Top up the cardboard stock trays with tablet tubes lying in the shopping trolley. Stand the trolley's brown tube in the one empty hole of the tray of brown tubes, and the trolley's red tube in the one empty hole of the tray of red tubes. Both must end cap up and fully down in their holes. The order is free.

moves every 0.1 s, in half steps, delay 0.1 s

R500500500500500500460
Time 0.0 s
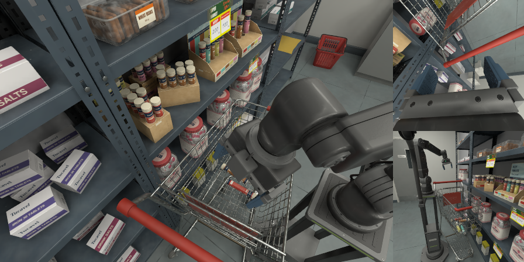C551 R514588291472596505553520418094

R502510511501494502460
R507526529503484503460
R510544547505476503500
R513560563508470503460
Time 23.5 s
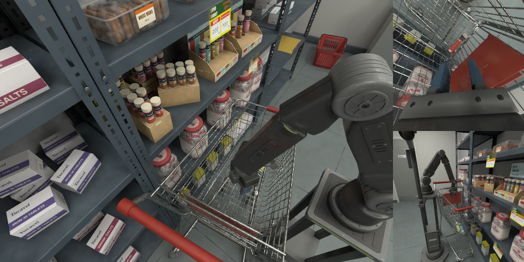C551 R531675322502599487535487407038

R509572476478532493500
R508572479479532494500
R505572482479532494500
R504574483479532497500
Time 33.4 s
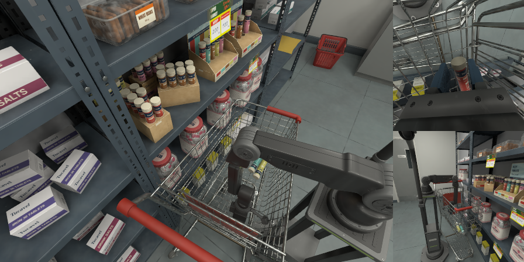C551 R533740308489594467464465413038

R499506498
R499508496
R500510497
R500512497500498500500
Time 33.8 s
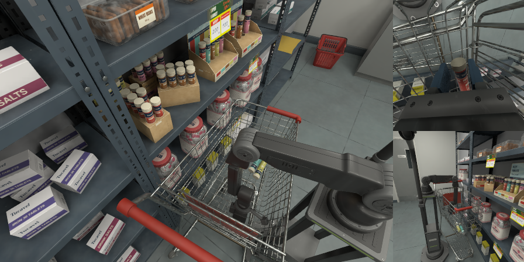C551 R533742308489594467464465413038

R500512497
R499510496
R497510497
R497510497502500499500
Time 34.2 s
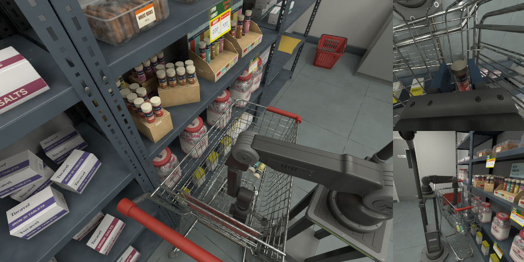C551 R533744307490594467465465413038

R499510496
R500510497
R500512497504500499500
R499512498507498499500
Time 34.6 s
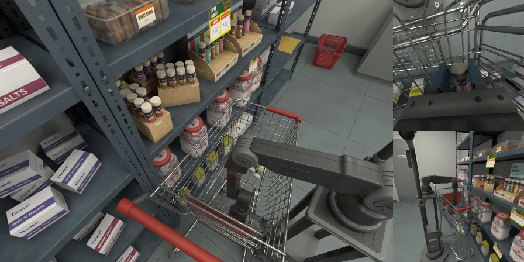C551 R533746306490594468465467413038

R500508503510496496500
R502506506512494495500
R504504507512492495500
R502504509512492495500
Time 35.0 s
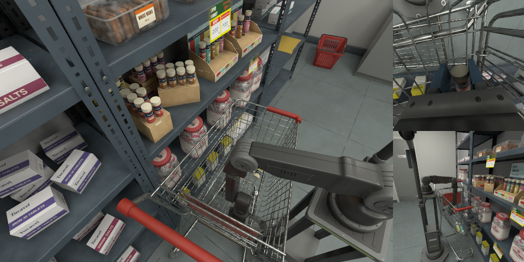C551 R533748307494597475467474409038

hold
hold
hold
R500500500500500500462
hold
